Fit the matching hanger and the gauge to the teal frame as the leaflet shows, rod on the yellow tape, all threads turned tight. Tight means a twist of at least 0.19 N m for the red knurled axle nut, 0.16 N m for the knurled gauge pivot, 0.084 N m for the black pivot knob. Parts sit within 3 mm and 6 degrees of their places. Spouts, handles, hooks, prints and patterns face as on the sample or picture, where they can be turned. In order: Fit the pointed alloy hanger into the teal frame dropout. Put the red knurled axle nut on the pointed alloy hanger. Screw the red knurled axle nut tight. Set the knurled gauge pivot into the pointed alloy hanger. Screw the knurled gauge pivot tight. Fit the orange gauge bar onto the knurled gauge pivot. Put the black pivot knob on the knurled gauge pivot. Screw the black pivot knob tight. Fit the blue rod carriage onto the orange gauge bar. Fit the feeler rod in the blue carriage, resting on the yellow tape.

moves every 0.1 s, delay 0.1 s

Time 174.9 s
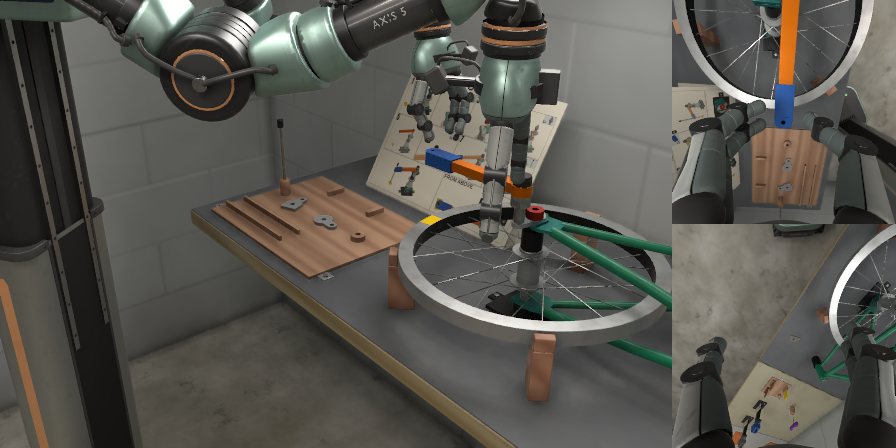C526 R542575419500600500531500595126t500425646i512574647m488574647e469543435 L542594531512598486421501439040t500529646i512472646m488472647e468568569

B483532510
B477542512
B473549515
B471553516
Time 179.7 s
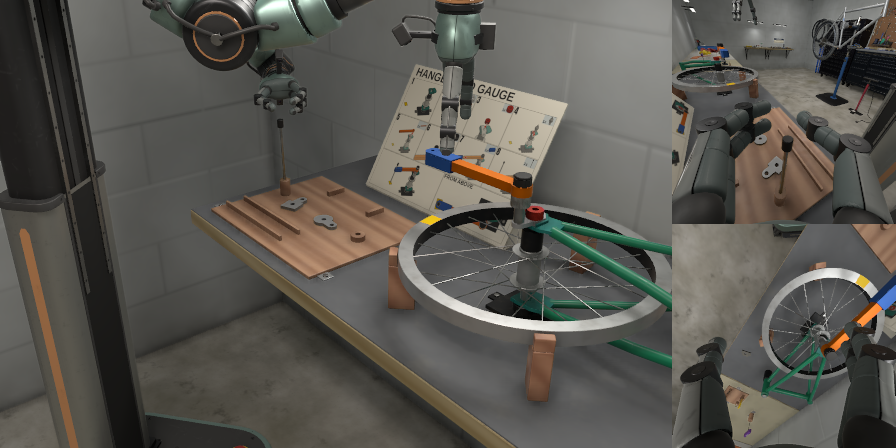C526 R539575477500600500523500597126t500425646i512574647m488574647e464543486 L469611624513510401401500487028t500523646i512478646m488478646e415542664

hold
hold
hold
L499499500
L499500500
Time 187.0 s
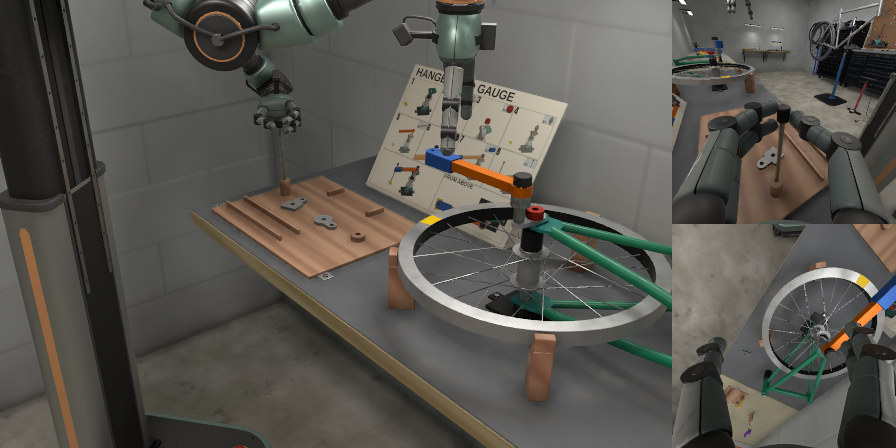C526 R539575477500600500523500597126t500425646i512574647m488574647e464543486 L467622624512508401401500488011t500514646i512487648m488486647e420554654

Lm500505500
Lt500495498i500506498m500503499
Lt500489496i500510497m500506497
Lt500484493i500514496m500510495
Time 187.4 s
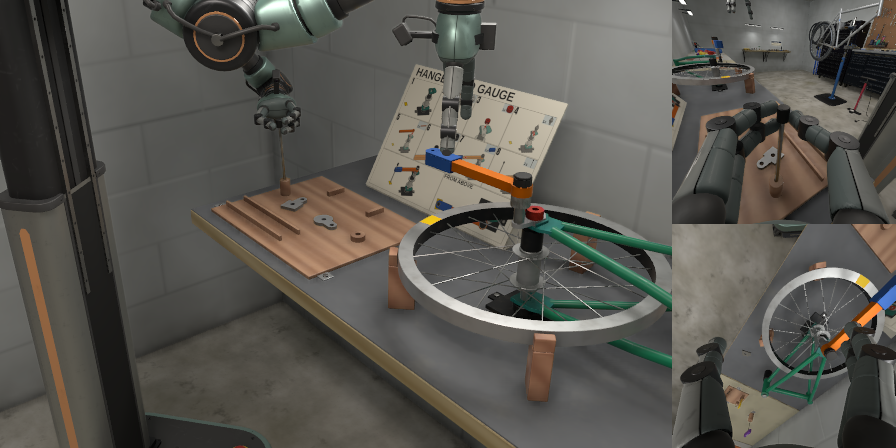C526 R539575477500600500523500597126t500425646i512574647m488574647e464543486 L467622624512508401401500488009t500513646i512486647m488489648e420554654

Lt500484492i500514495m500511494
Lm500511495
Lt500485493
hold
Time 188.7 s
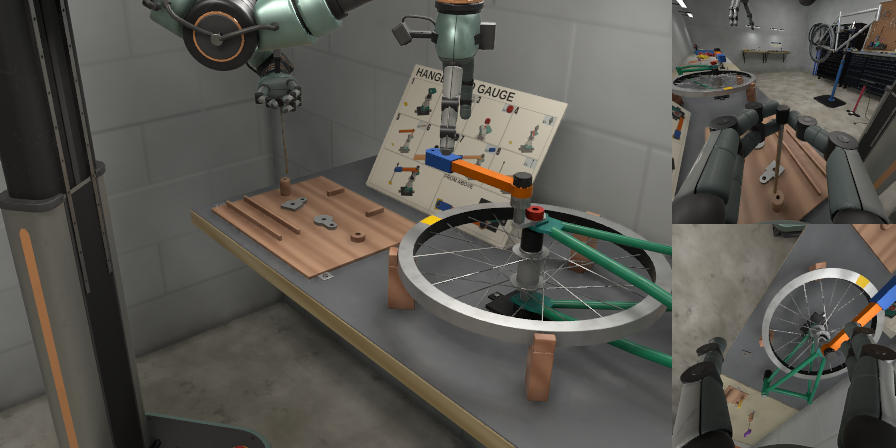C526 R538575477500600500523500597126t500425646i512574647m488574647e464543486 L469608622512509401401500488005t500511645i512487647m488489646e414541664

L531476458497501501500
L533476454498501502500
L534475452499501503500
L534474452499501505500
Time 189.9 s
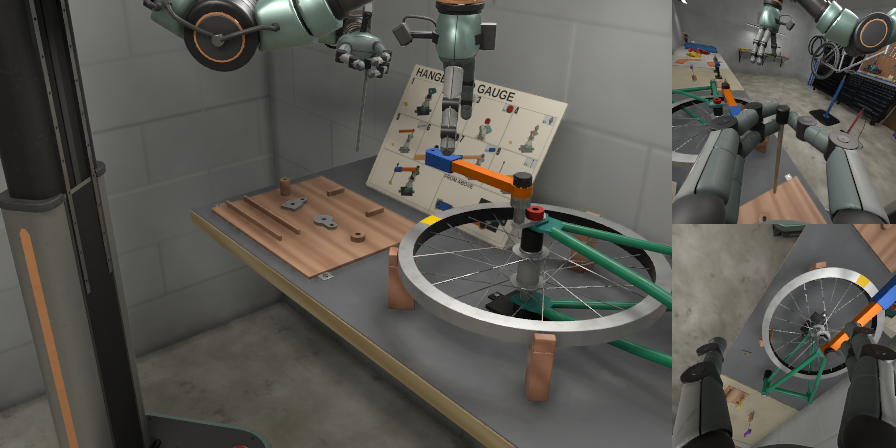C526 R539575477500600500523500597126t500425646i512574647m488574647e464543486 L514575566507508401402484491005t500511645i512487647m488489646e434561645

L533475452501498494500
L532477453500499492500
L527483459500499493500
L523487465500499493500
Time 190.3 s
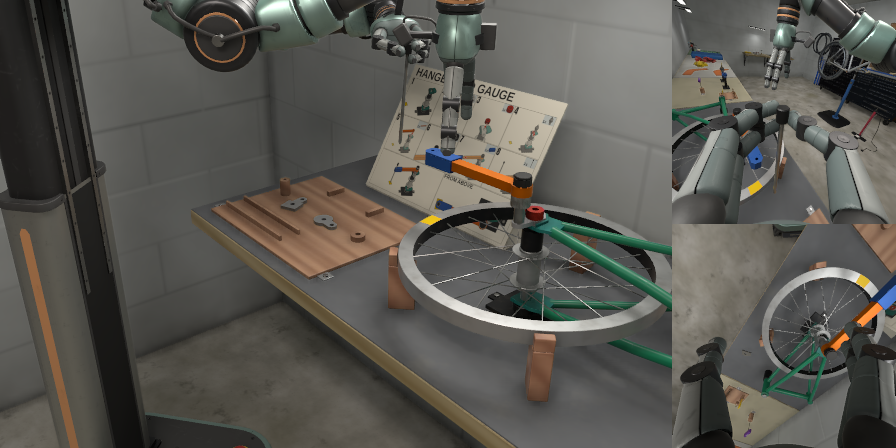C526 R539575477500600500523500597126t500425646i512574647m488574647e464543486 L532564544510509401401493490005t500511645i512487647m488489646e450569618

L515493476500499494500
L508498487t500486494m500512495
L503499495
hold
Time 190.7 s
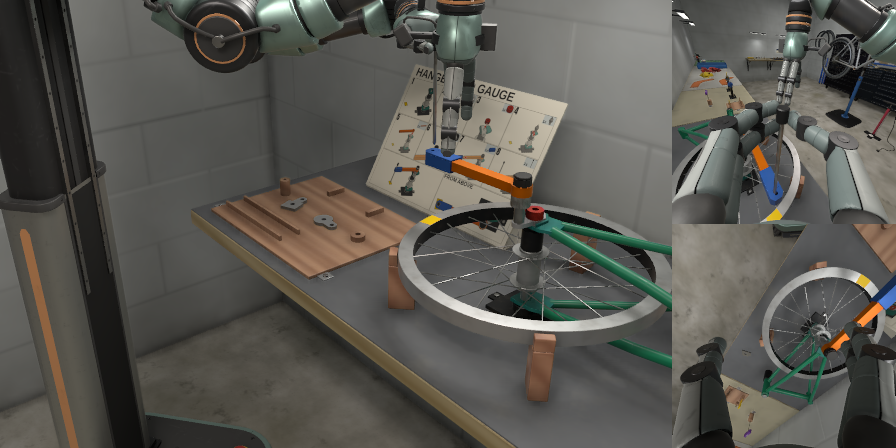C526 R539575477500600500523500597126t500425646i512574647m488574647e464543486 L539562535511509401401499489005t500511645i512487647m488489646e455569610

hold
L498499500501500499500
hold
hold
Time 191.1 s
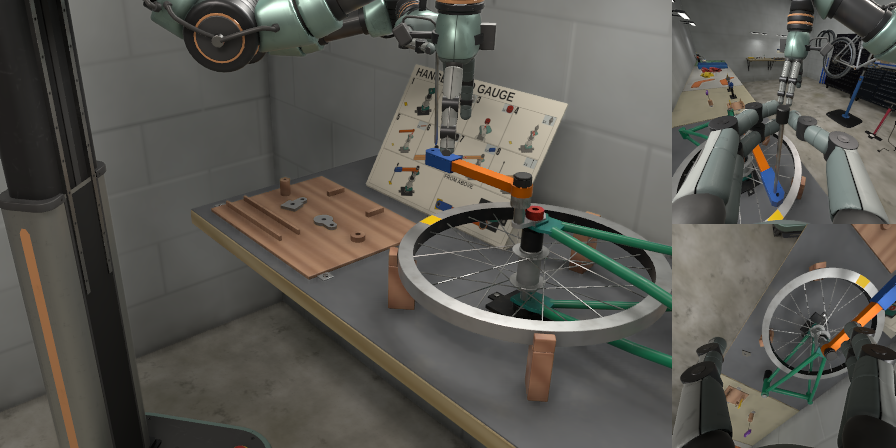C526 R539575477500600500523500597126t500425646i512574647m488574647e464543486 L539562535511509401401500489006t500511645i512487647m488489646e455569610

L499499500
hold
L499500501499500501500
L499501503497500503500
L498503503496499503500
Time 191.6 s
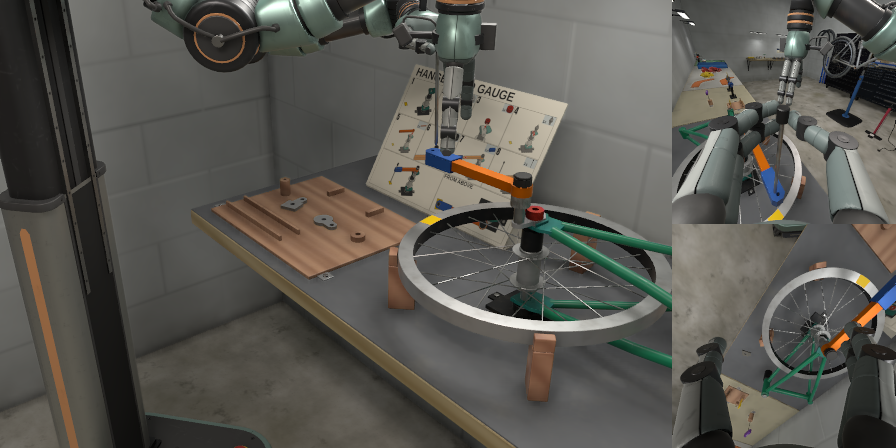C526 R539575477500600500523500597126t500425646i512574647m488574647e464543486 L539562535511508401401499489006t500511645i512487647m488489646e455569610

L498505502
L498506500
L498506499
L498504499
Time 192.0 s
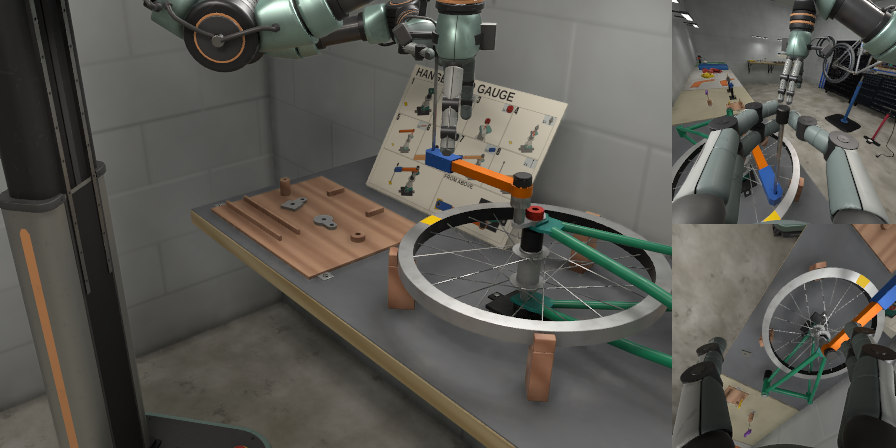C526 R539575477500600500523500597126t500425646i512574647m488574647e464543486 L539565536512505401401496488006t500511645i512487647m488490646e454570610

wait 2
L499499500
hold
L499502500
L498508500
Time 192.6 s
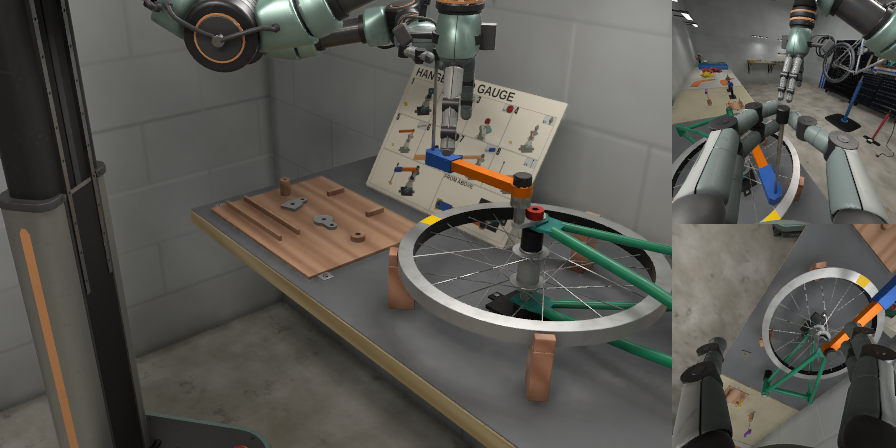C526 R539575477500600500523500597126t500425646i512574647m488574647e464543486 L539566536512506401401496488006t500511645i512487647m488490646e454570610

L498516499
L499526499
L499531500
L499533500
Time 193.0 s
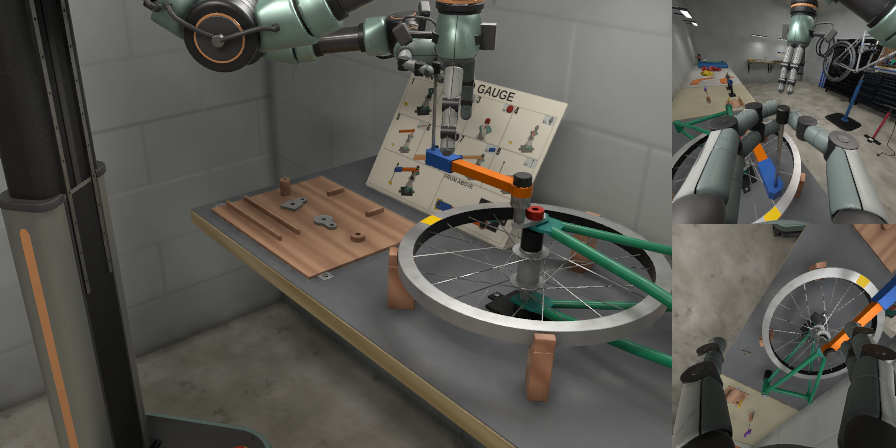C526 R539575477500600500523500597126t500425646i512574647m488574647e464543486 L539573536512506401401496488006t500511645i512487647m488490646e454570609

L499533499501500501500
L499533499
L499530500
L499523500
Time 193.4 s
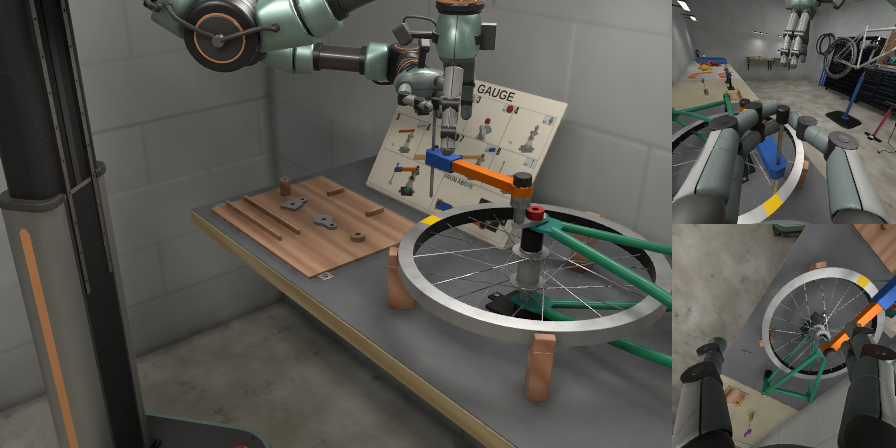C526 R539575477500600500523500597126t500425646i512574647m488574647e464543486 L539588536512506401401495488006t500511645i512487647m488490646e455570607

L499515500
L498510500
L498506500
hold
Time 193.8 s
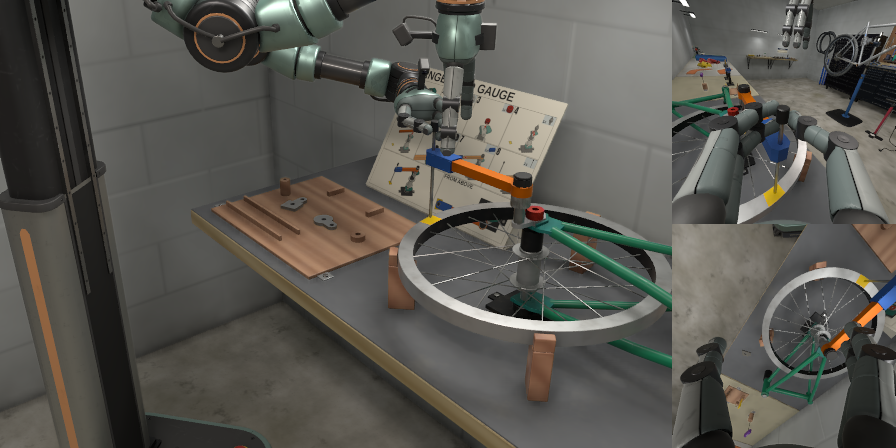C526 R539575477500600500523500597126t500425646i512574647m488574647e464543486 L539596536512506401401495488006t500511645i512487647m488490646e457569605

hold
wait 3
L499499501
hold
hold
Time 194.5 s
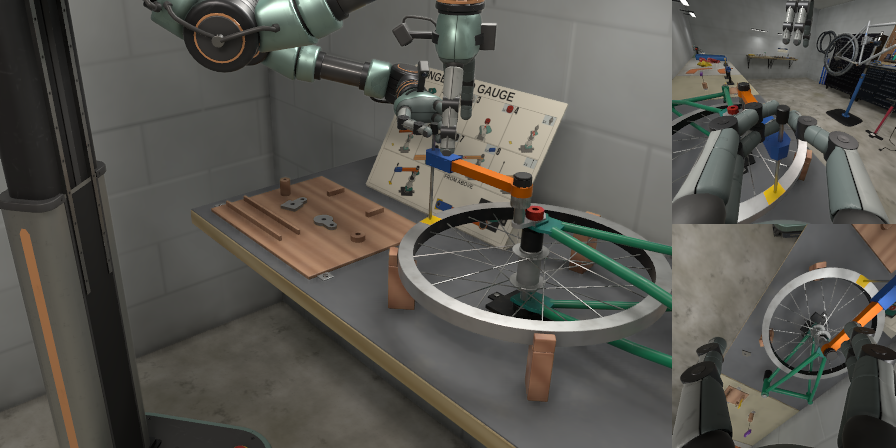C526 R539575477500600500523500597126t500425646i512574647m488574647e464543486 L539597536512506401401495488006t500511645i512487647m488490646e457569605

hold
L499498499500500499500
L499497499
L499498499
L499500499
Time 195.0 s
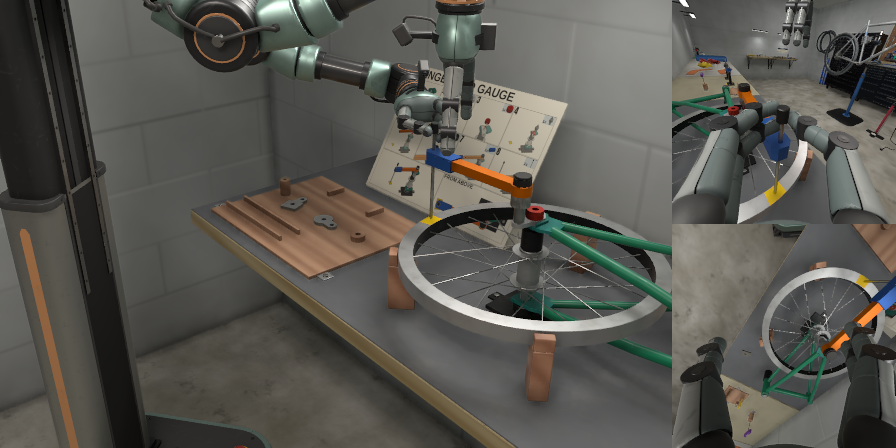C526 R539575477500600500523500597126t500425646i512574647m488574647e464543486 L540596536512506401401496488006t500511645i512487647m488490646e457569605

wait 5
Lt500487494m500513494
hold
hold
hold
Lt500493497i500508497m500507497
Lt500499500i500501500m500501500
Lt500501500i500499500m500499500
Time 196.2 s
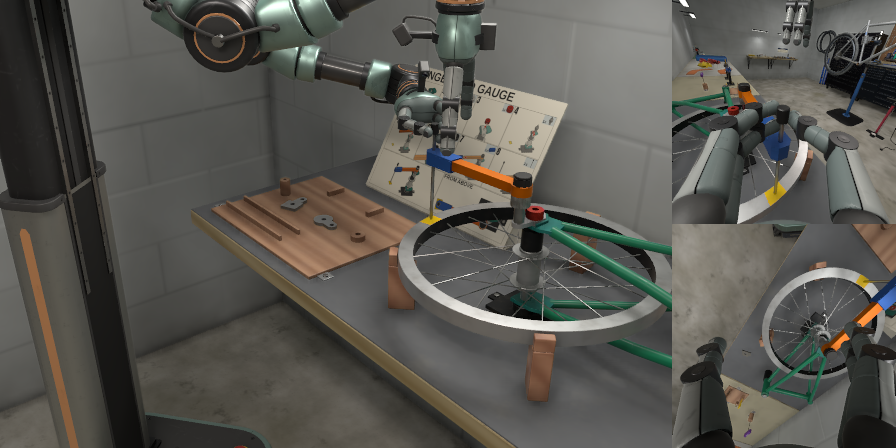C526 R539575477500600500523500597126t500425646i512574647m488574647e464543486 L540597536512506401401496488006t500511645i512487647m488490646e457569605

Lt500502500i500497500m500497500
Lt500503500i500496500m500496500
Lt500507500i500493500m500493500
Lt500509500m500492500
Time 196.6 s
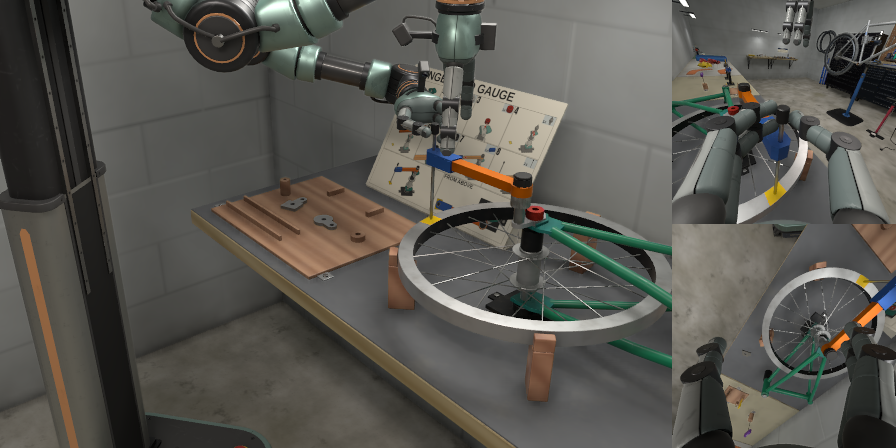C526 R539575477500600500523500597126t500425646i512574647m488574647e464543486 L540597536512506401401496488013t500515646i512484647m488486646e457569605

Lt500507500i500495499
Li500498499m500496500
hold
hold
hold
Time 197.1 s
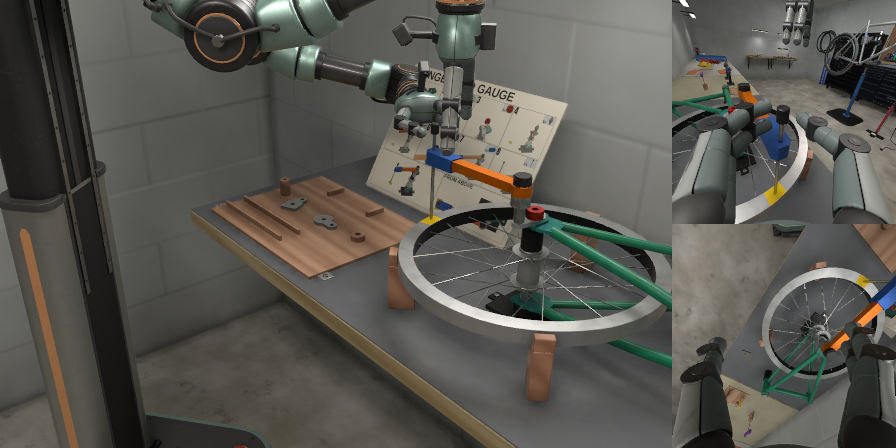C526 R539575477500600500523500597126t500425646i512574647m488574647e464543486 L540597536512506401401496488027t500523646i512479646m488479647e457569605

L498499504t500507500i500493500m500493500
L498499510t500514500i500486500m500486500
L497498518
L497496526501500500500m500491500
L496492534504500500500
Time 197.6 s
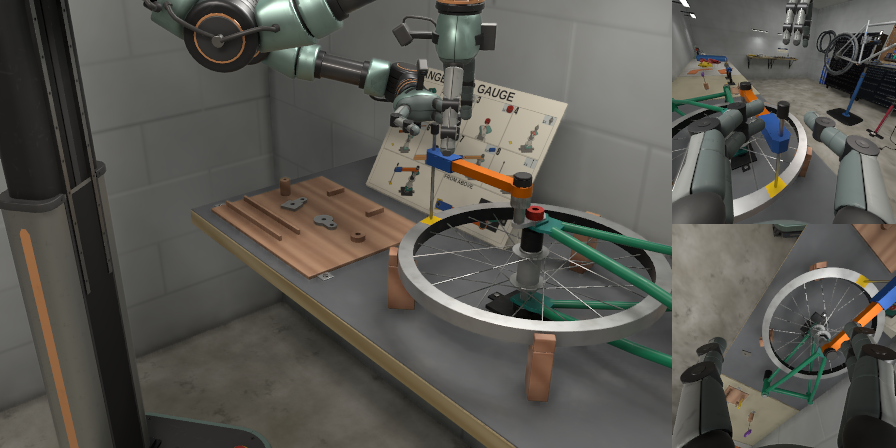C526 R539575477500600500523500597126t500425646i512574647m488574647e464543486 L539597540512506401401496488048t500533646i512468647m488468647e456569608

L496486539507501500500
L496480535513501501500
L497475527517500501500
L497475516517500501500
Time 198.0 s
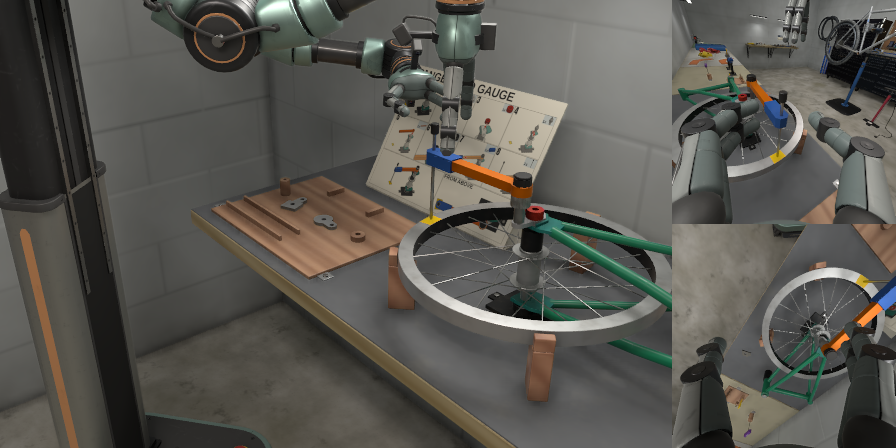C526 R539575477500600500523500597126t500425646i512574647m488574647e464543486 L537592555511518402401496488054t500536646i512465647m488465647e452568621

L498478509516500501500
L499484504512500501500
L499489502507500500500
L499495500503500500500
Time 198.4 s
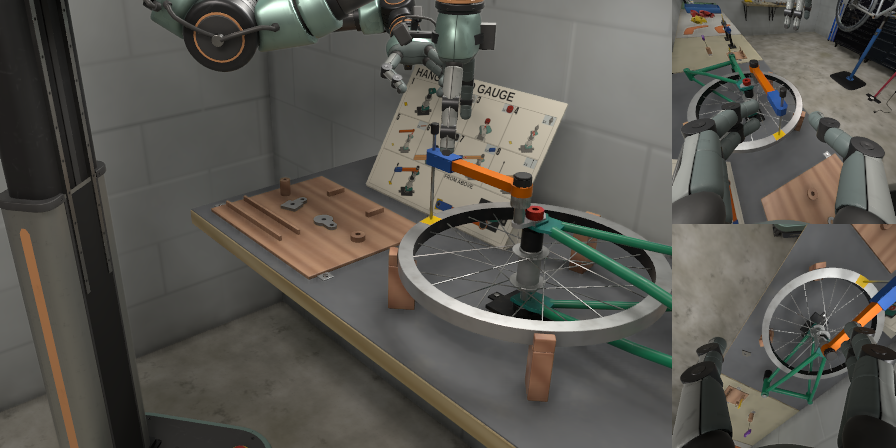C526 R539575477500600500523500597126t500425646i512574647m488574647e464543486 L537584561511540409401497487055t500536646i512465647m488465647e452565629

hold
hold
hold
hold
L498499499
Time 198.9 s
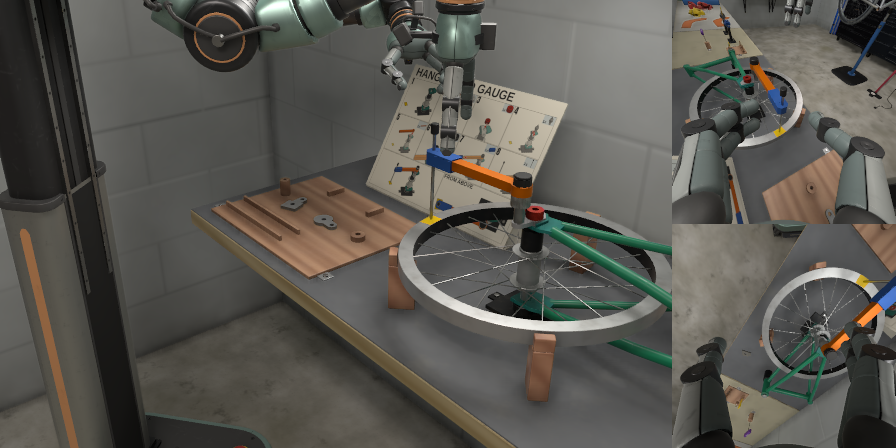C526 R539575477500600500523500597126t500425646i512574647m488574647e464543486 L537583561510543410401497487055t500536646i512465647m488465647e453565629

hold
L498499499
hold
L498498499
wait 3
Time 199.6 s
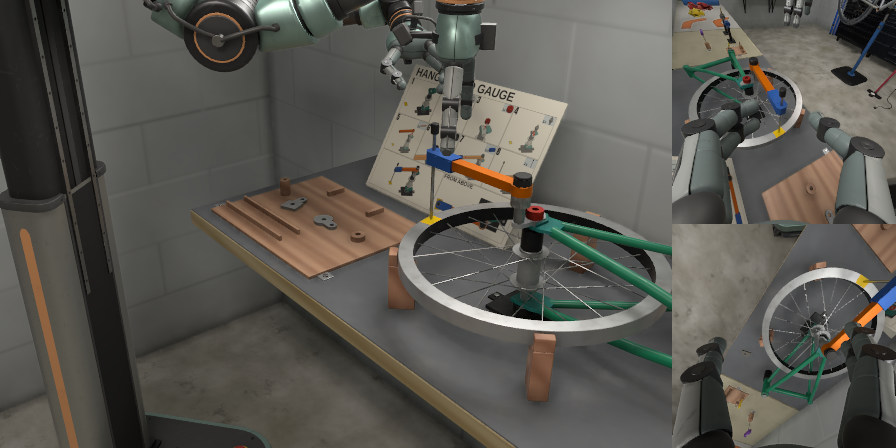C526 R539575477500600500523500597126t500425646i512574647m488574647e464543486 L537583561510543410401497487055t500536646i512465647m488465647e452565629

hold
hold
hold
hold
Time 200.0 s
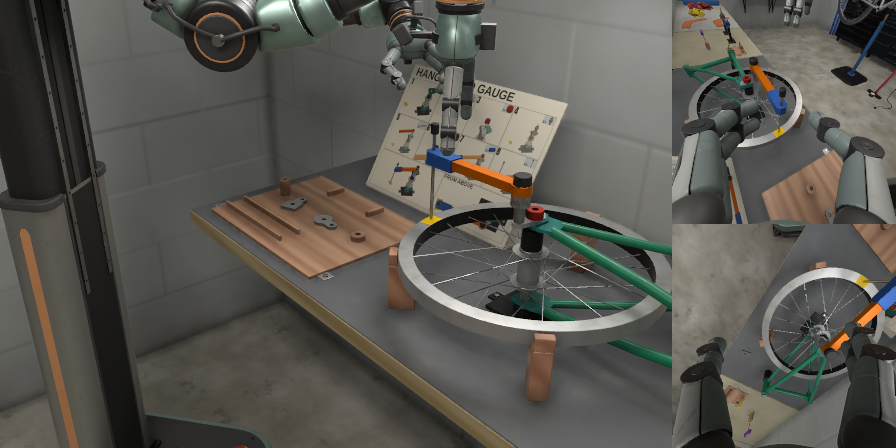C526 R539575477500600500523500597126t500425646i512574647m488574647e464543486 L537583561510543410401497487055t500536646i512465647m488465647e452565629

hold
hold
hold
hold
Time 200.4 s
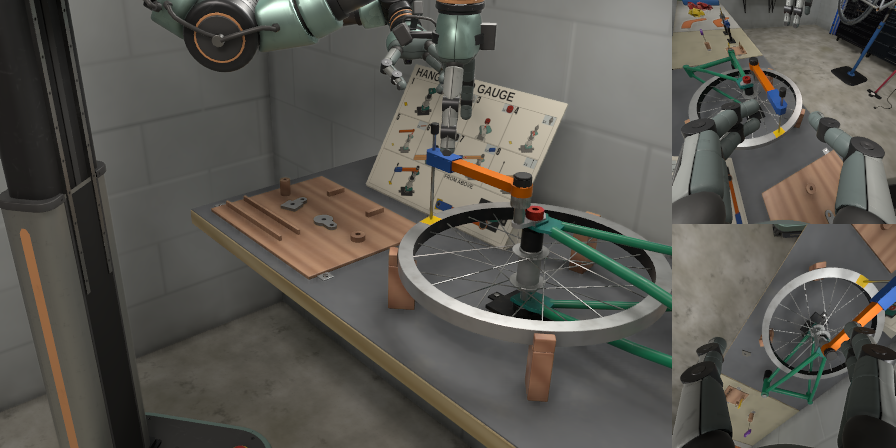C526 R539575477500600500523500597126t500425646i512574647m488574647e464543486 L537583561510543410401497487055t500536646i512465647m488465647e452565629

done
